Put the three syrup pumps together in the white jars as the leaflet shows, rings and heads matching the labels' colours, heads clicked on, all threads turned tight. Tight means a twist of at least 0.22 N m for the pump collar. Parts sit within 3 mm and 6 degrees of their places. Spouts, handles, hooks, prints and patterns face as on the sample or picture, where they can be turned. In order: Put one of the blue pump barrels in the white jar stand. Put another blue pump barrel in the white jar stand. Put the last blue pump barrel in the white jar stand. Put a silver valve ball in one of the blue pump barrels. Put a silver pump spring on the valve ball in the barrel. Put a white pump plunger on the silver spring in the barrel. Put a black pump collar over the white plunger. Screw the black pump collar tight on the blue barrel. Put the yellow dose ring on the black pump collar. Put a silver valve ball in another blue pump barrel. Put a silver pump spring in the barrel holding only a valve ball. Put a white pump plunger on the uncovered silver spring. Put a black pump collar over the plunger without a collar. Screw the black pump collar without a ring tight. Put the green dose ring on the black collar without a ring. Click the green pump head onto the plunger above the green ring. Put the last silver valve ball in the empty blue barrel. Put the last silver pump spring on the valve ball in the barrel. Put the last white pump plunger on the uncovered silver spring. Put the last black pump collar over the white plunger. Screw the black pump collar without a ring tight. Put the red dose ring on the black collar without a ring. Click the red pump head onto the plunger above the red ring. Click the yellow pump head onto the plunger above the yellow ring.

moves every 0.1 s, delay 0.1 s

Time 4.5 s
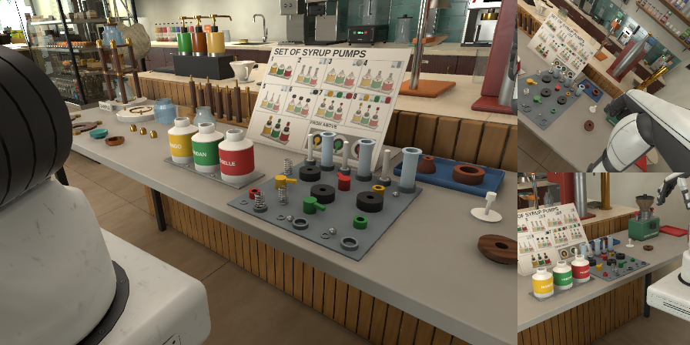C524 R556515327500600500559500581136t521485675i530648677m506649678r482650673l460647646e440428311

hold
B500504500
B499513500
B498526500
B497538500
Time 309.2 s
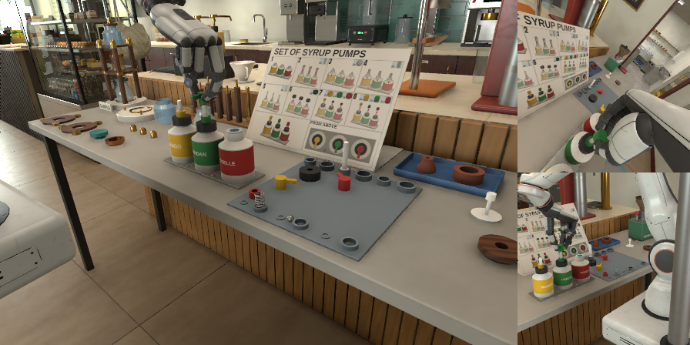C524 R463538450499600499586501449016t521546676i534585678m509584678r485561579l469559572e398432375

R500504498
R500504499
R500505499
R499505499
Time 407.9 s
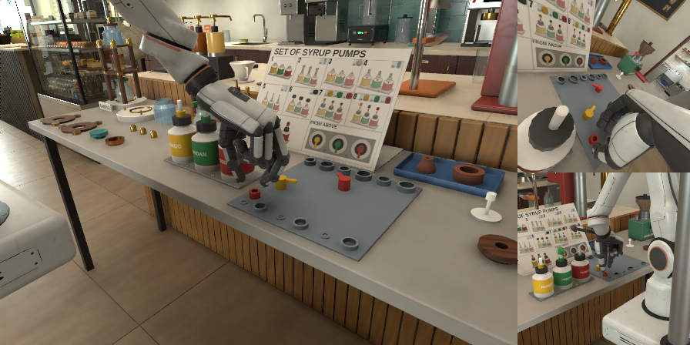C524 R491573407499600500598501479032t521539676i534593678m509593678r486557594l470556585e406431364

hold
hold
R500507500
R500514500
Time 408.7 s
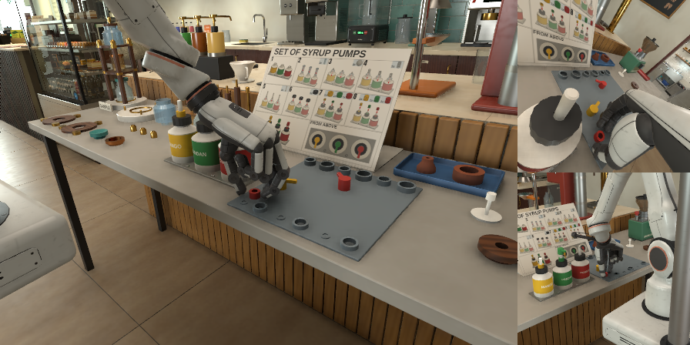C524 R491580407500600500598500478032t521539676i534593678m509593678r486557594l470556585e411433368

hold
Rt500503500i500497500m500497500
Rt500505500i500495500m500495500
Rt500505500i500495500m500495500
Rt500504500i500495500m500495500
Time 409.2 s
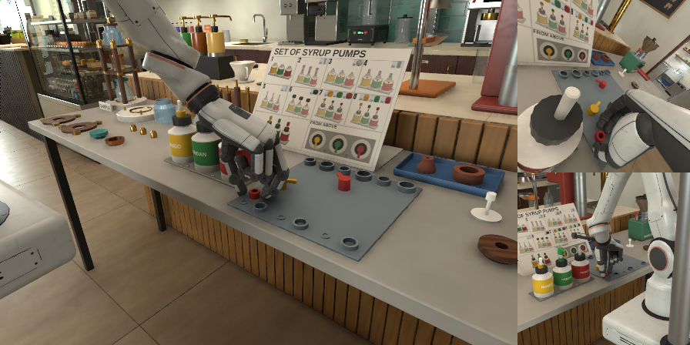C524 R491580407500600500598500478029t521541677i534592678m509591678r486557594l470556585e411433368

Rt500504500i500495500m500495500
Rt500504500i500495500m500495500
Rt500504500i500495500m500495500
Rt500501500i500499500m500499500
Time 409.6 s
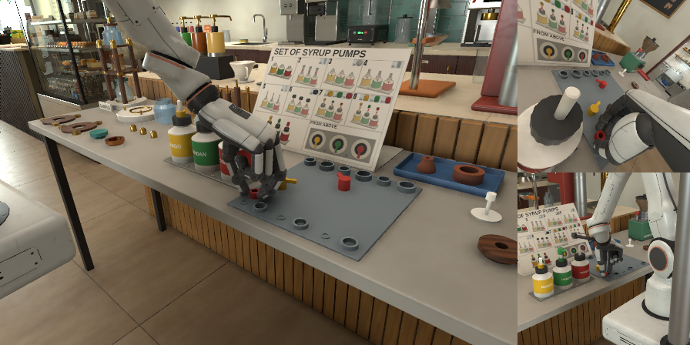C524 R491580407500600500598500478016t522547677i534584678m509584678r486557594l470556585e411433368

Rt500506498i499498499m500499499r500500498l500500499
Rt501511497i499496498m500497498r500500496l501500496
R499499499t501512496i499494498m500495497r500500496l501501496
R499491499r500500496l501501496
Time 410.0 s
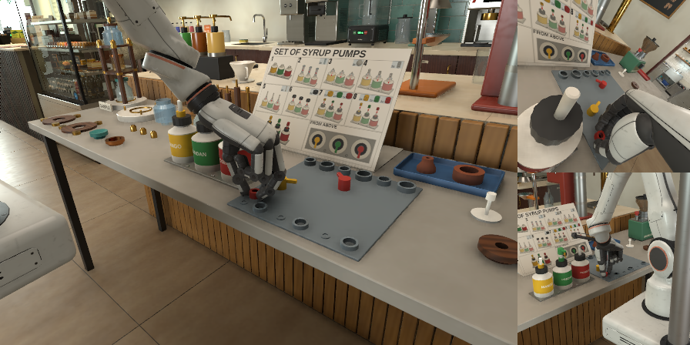C524 R491580407500600500598500478014t521548676i534584678m509584678r486557592l470556583e411433368

R499481500t501511497i499493498m500494498r500500496l501501496
R499467502r500501496
R498457504500499500500r500501496l500501497
R497452508r500501496l500501497
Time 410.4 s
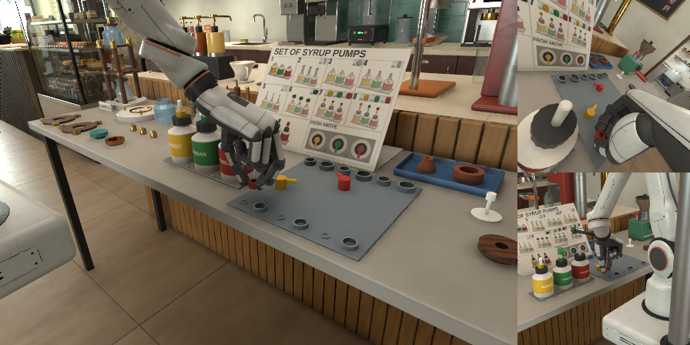C524 R491574407500600500598500478013t522549676i534583678m509583678r486557587l470557578e406431364

R495452512500498501500
R493454518i498494498r500501496l500501497
R492455523500498501500
R490459530500498501500
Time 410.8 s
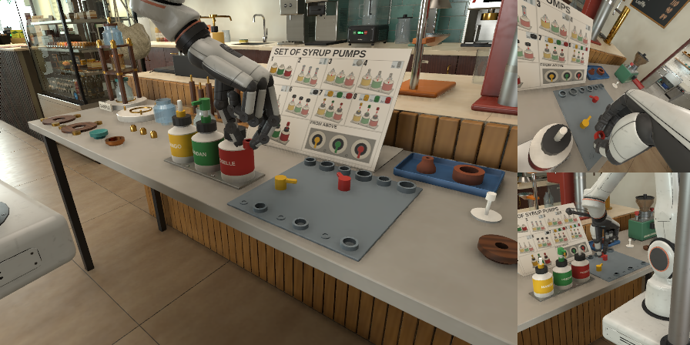C524 R489554412500600500598500480013t521549676i534583678m509583678r486558583l470558575e395427355

R489465534500498501500r499502499l500501499
R488476536
R488488535500499501500
R491501526
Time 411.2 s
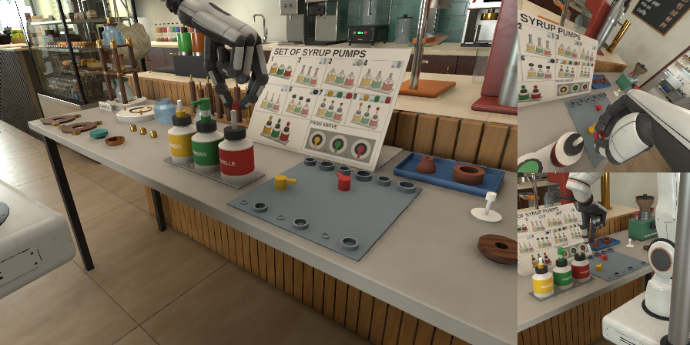C524 R484536427500600500598500483013t521548676i534583678m509583678r486560580l469560573e392427354

R496508513
R499506505
R499502501
hold
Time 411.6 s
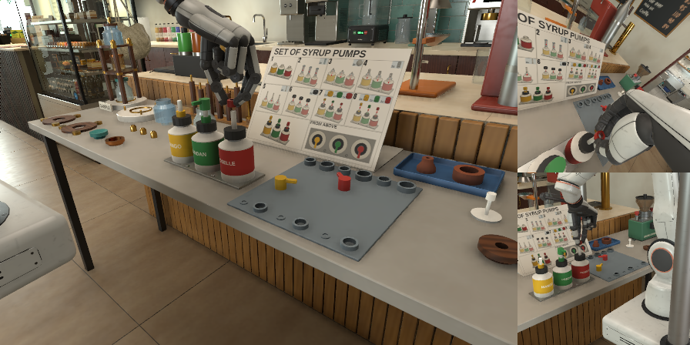C524 R481538434500600500599500483013t521548676i534583678m509583678r486560580l469560573e395428359

hold
hold
R500499499
R501499499
R501498499
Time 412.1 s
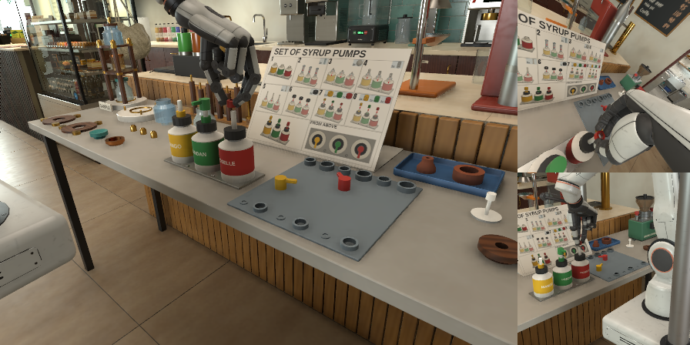C524 R481538434499600500599501483013t521548676i534583678m509583678r486560580l469560573e395428358

hold
hold
hold
R500501500
R499503500499500499500
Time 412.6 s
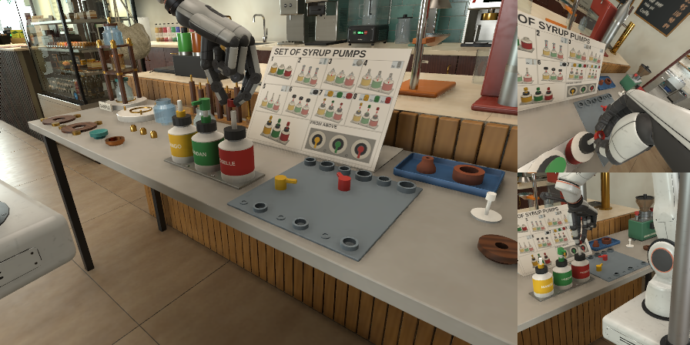C524 R481538434499600500599501483013t521548676i534583678m509583678r486560580l469560573e395428358

R499504499
R499505499
R500505499
R500505499
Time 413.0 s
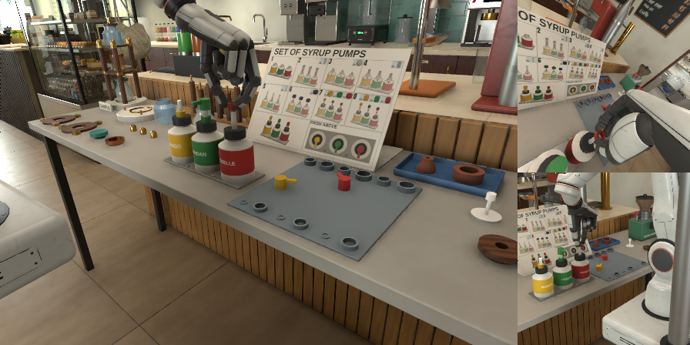C524 R481539434500600499599499483013t521548676i534583678m509583678r486560580l469560573e395428359

R500505499
R500505499
R500504499
R500504499
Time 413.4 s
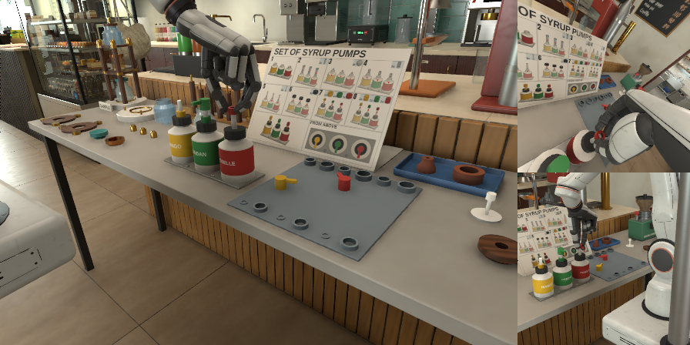C524 R481542434500600499599500483013t521548676i534583678m509583678r486560580l469560573e396428360

R499505499
R499505499
R500504500
R500504500t502512497r500501499
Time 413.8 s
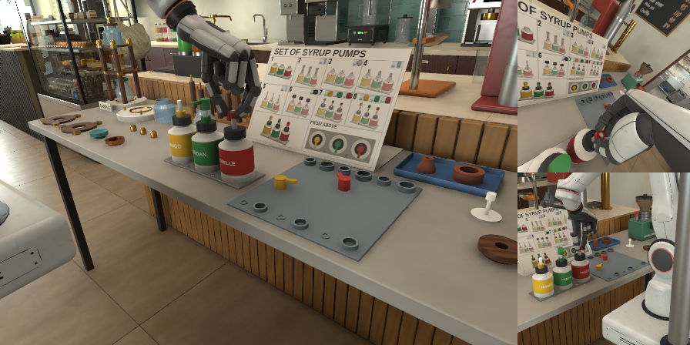C524 R481545434500600499599500483013t521548676i534583678m509583678r486560580l469560573e397428361

R500504499
R500505499
R500505499
R500505499
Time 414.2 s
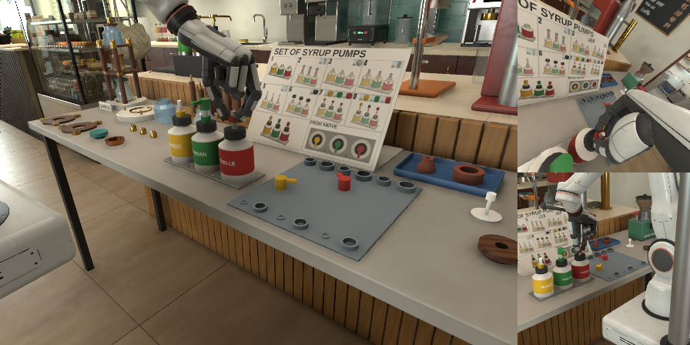C524 R481547434500600499599500483013t522549676i534583678m509583678r486561579l469560572e397429362

R500504499
R499504499
R499504499
R500504500
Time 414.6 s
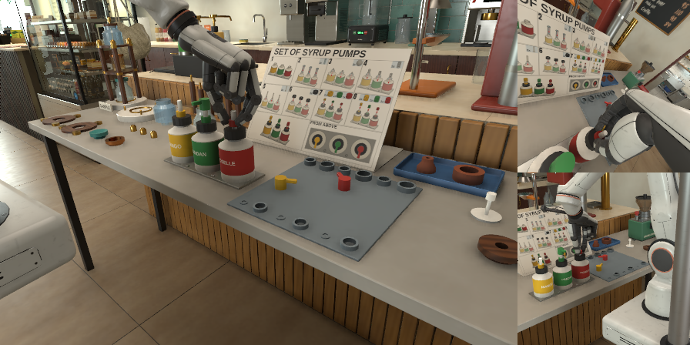C524 R481549434500600499599500483013t522549676i534583678m509583678r486561579l469560572e398429363

R500503500
hold
hold
hold
Rt501506499i499497499m500497499
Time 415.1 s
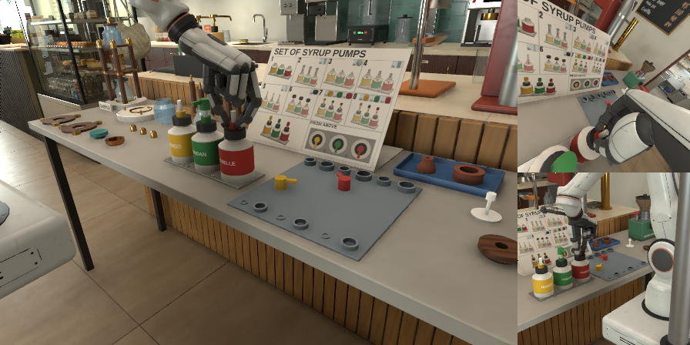C524 R481550434500600499599499483013t522549676i534583678m509583678r486561579l469560572e399429364

Rt501500500i500499500m500499500
Rt500499500i500501500m500501500
Rt500499500i500502500m500502500
Rt500499500i500502500m500503500
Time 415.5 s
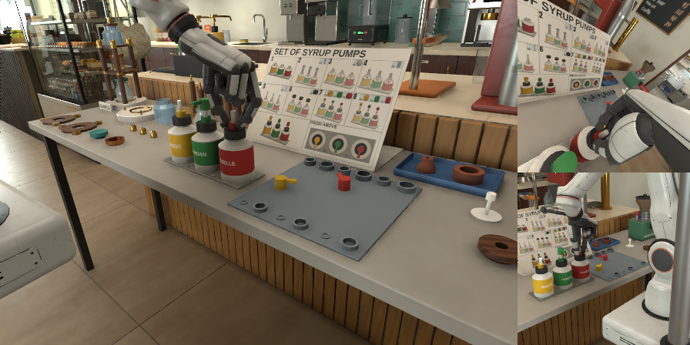C524 R481550434500600499599500483016t522546677i534584678m509584678r486561579l469560572e398429364

Rt500498500i500503500m500503500
R500500499t500495500i500506500m500506500r500500504l501497503
Rt499497500i500505500r500498505l500498504
Rr500497510l501497508
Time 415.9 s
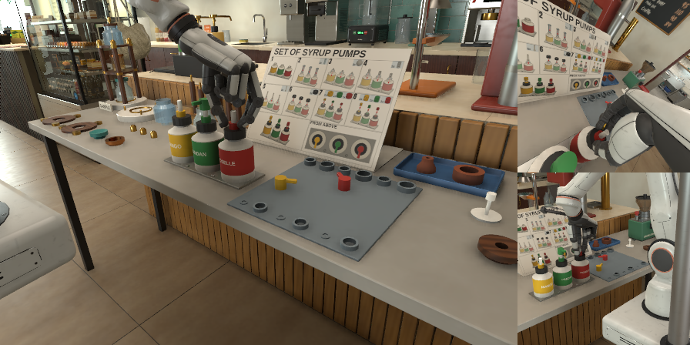C524 R481550434500600499599499483022t522544677i534588678m509588678r486561580l469559573e399429364

Rl501499505
R500494499t500496500i500503500m500503500r500500505
R500485499r500500503l501500502
R500475499r500500503l500500502
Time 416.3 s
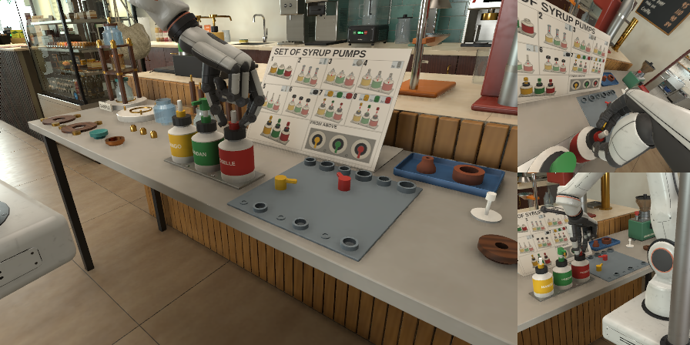C524 R481550434500600499599500483028t521542677i534592678m509592678r486558590l469556580e398429364

R501469500m500501500l500500502
R506471497r500499502l500500502
R516476492
R528485488500501501500r500500501l501499502
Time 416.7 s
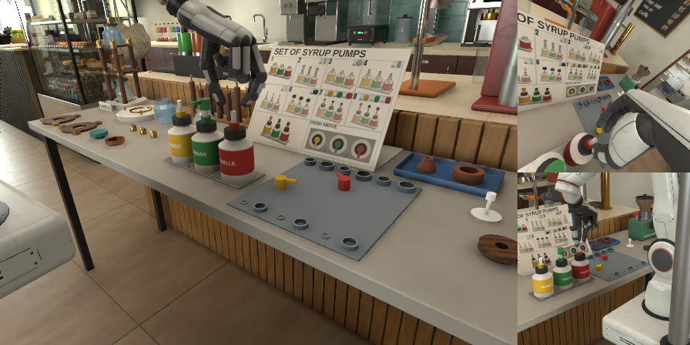C524 R483537434501600499599499483034t521539677i534594678m509594678r486557593l469556583e395428359

R539495483
R546504480500501500500
R546510479
R546516479501501499500
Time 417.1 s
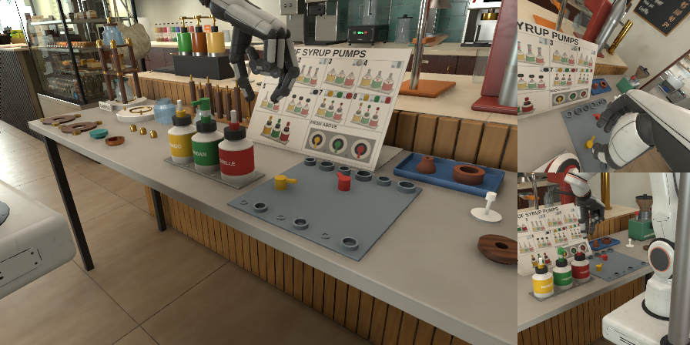C524 R501536427499600499598501482034t521539677i534594678m509594678r486557594l470555585e400429361

R544519480
R543523481500502498500
R541526482500502498500
R539530483
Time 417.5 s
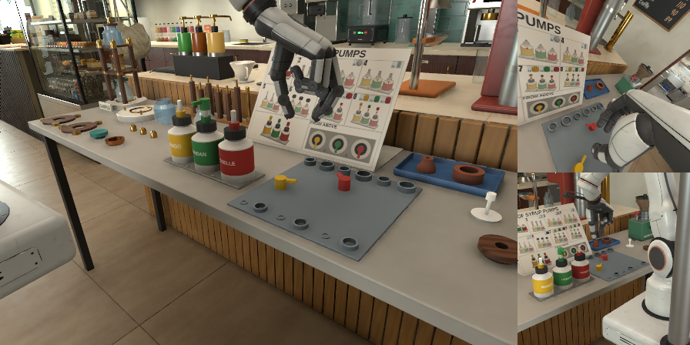C524 R520545420498600500598502480034t521539677i534594678m509594678r486557594l470555585e412433365

R536534483500501498500
R531537485500502498500
R523539489
R516536493
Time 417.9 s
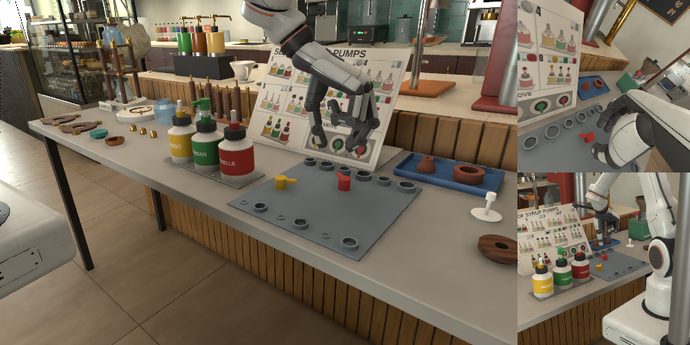C524 R535560413498600500598502478034t521539677i534594678m509594678r486557594l470555585e426440370

R507528497
R502516499
R499506500
hold
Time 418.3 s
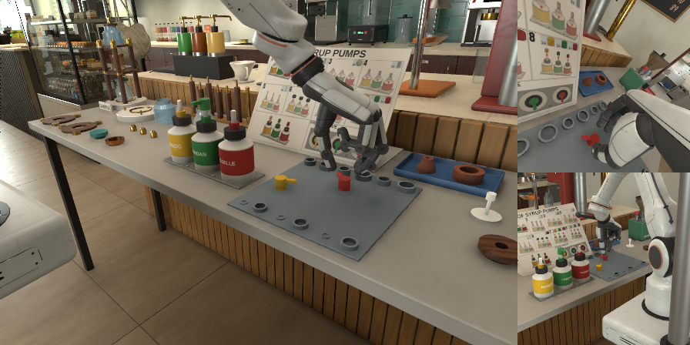C524 R539570412499600500598501478034t521539677i534594678m509594678r486557594l470555585e433445373

hold
hold
hold
hold
R498499501
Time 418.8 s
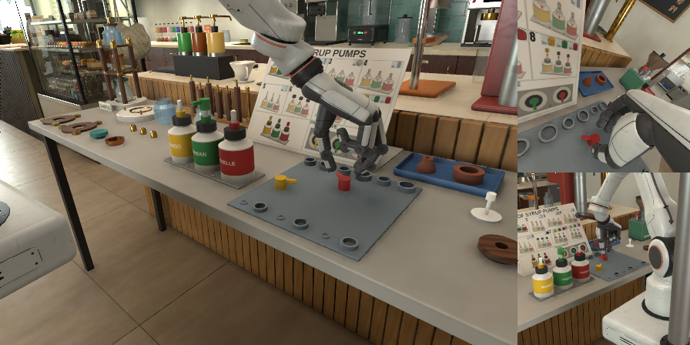C524 R539571412500600500598500478034t521539677i534594678m509594678r486557594l470555585e433445373

hold
hold
hold
R499508499
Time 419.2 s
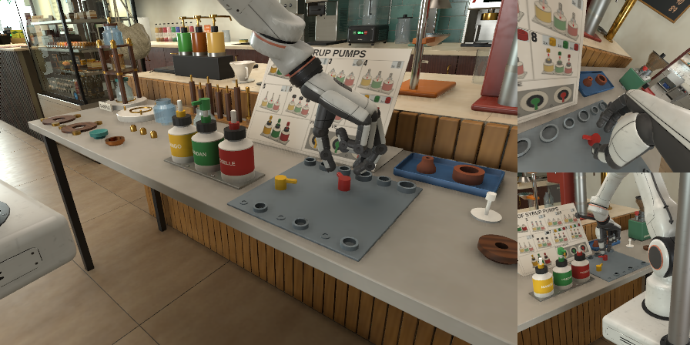C524 R539571413500600500598500478034t521539677i534594678m509594678r486557594l470555585e433445373

R499516498
R499519498
R499515499t500504500i500496500m500497500
R499509500t500506500i500494500m500494500
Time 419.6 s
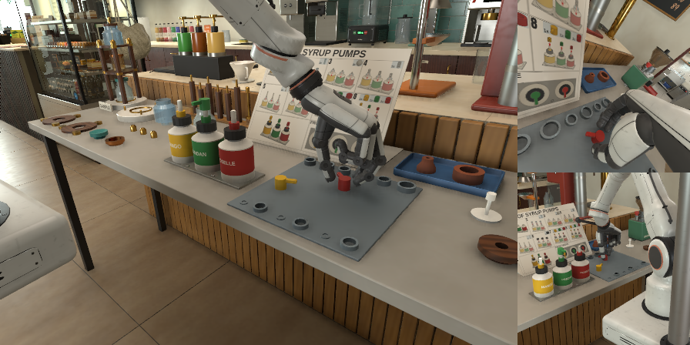C524 R539577412500600500598500478034t521539677i534594678m509594678r486557594l470555585e436447374

Rt500506500i500494500
R499498500500499500500t500505500i500494500m500494500
Rt500505500i500494500m500494500
R499499499t500501500i500493500m500494500
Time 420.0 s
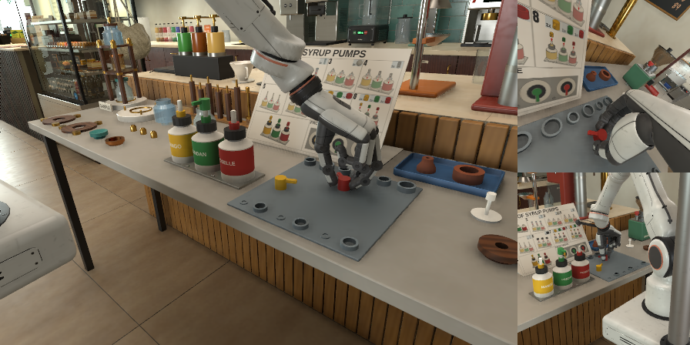C524 R538579412500600500598500479020t521545677i534586679m509587678r486557594l470555585e437448375

Rt500505499i499497499m500498499r500500499
Rt501511497i499497498m499497498r500500496l500501497
Rt502518495i498495498m499495497l501500496
Rt502517495i499493498r500500496l501501496
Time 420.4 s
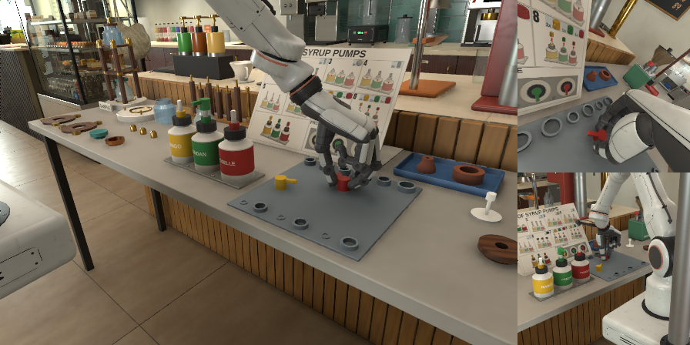C524 R538579412499600500598500479017t521546677i534585678m509585678r486557592l470556583e437448375

R499498500t501516495i499491497m500492497r500500496l501501496
R499490500r500500496
R497480501500498500500r500501496l500501497
R491467504501490500500r500501496l500501497
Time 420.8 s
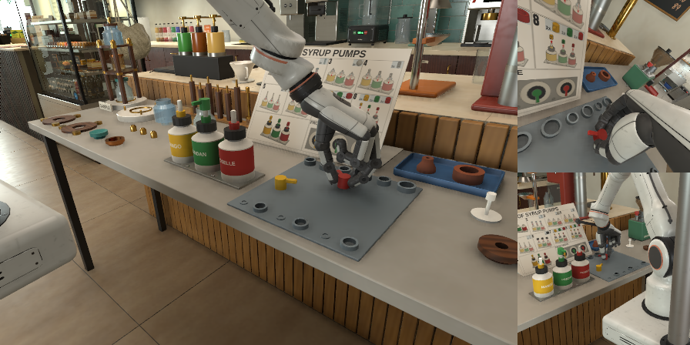C524 R538576412500600500598500479016t521547677i535584678m509585678r486557587l470557578e436447374

R485462506500482500500
R483466506500479500500r499501496l500501497
R484477506500479501500
R486482505501480501500
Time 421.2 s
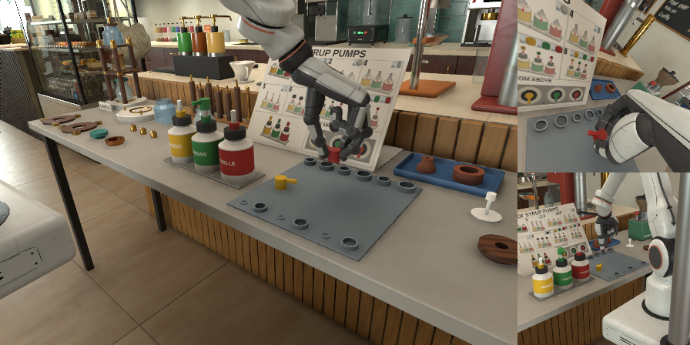C524 R532562415500600499600500505016t521547677i535584678m509585678r486558582l469558574e426439368

R488486504501482501500r500502498l500501498
R489488503501484500500
R490491503501486500500
R491491503500487501500
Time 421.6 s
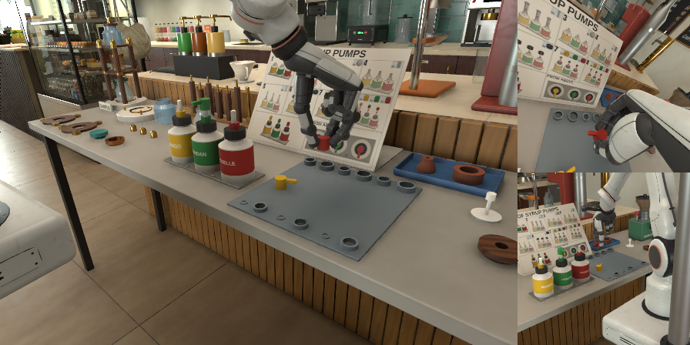C524 R527557417500600500595500531016t521547677i535584678m509585678r486560580l469559572e421435363

R491492503500486501500
R491492503501486501500
R491492502501486501500
R491492503501485500500
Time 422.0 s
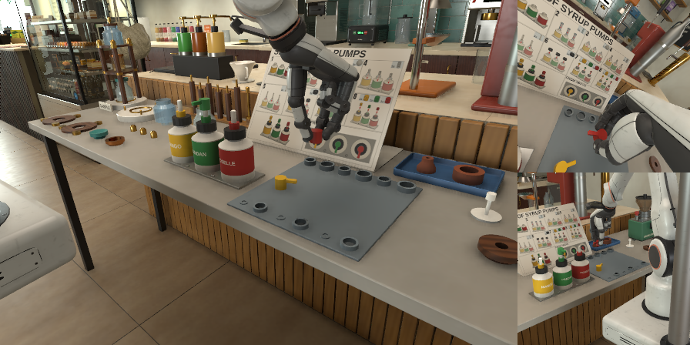C524 R524554418500600499588501548016t521547677i535584678m509585678r486560580l469559572e418434361

R490492504501485500500
R488491504501483501500
R487489505501479501500
R486489506501477501500
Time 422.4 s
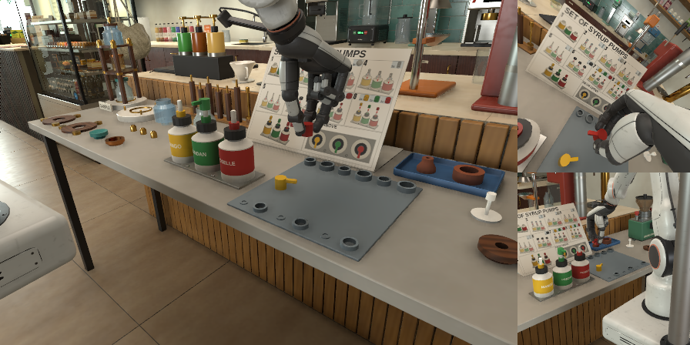C524 R519550420500600499571501570016t521547677i535584678m509585678r486560580l469559572e417433359

R482488507500473501500
R480487507500469501500
R479487508501468501500
R478488508501468501500
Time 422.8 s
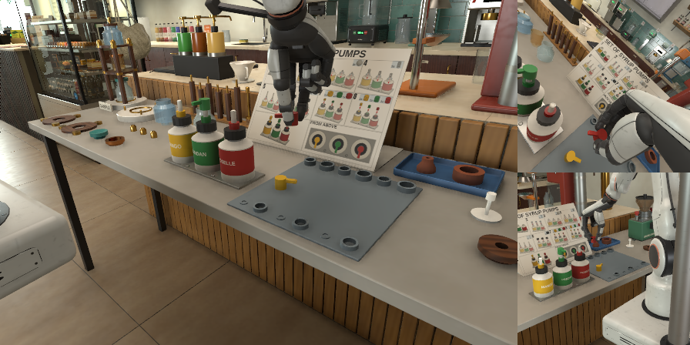C524 R511545423501600499535501594016t521547677i535584678m509585678r486560580l469559572e417433358

R476487509500468502500
R474487510500469502500
R470488512500468502500
R466488513500469502500
